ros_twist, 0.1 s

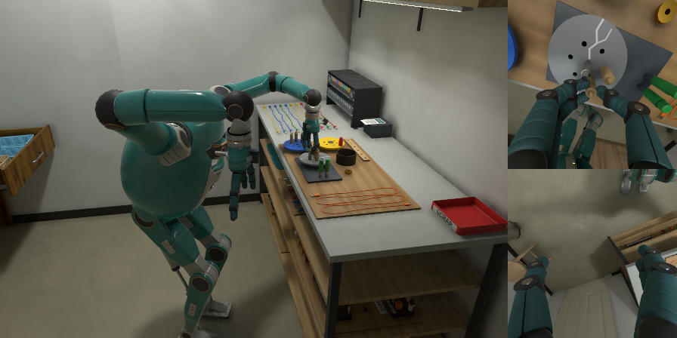R 367 -485 296, 0 0 -100, 0 100 0, 126, tips 0 -75 146, 12 74 147, -12 74 147. L 473 285 101, 1 0 -100, 62 -79 0, 8, tips 0 13 146, 12 -12 147, -12 -11 147. Base. Camera 592 -1274 785, -21 87 -45, 97 22 -2

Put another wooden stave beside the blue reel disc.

right_twist: {linear: {x: 0.000, y: 0.000, z: 0.000}, angular: {x: 0.00, y: 0.00, z: 0.00}}
right_gripper: {position: 0.126}
right_thumb: {thumb_x: 0.000, thumb_y: 0.000, thumb_z: 0.000}
right_index: {index_x: 0.000, index_y: 0.000, index_z: 0.000}
right_middle: {middle_x: 0.000, middle_y: 0.000, middle_z: 0.000}
left_twist: {linear: {x: 0.002, y: 0.004, z: 0.058}, angular: {x: 0.00, y: 0.00, z: 0.00}}
left_gripper: {position: 0.000}
left_thumb: {thumb_x: 0.000, thumb_y: -0.046, thumb_z: -0.015}
left_index: {index_x: 0.000, index_y: -0.003, index_z: -0.010}
left_middle: {middle_x: 0.000, middle_y: 0.029, middle_z: -0.010}
cmd_vel: {linear: {x: 0.000, y: 0.000}, angular: {z: 0.00}}
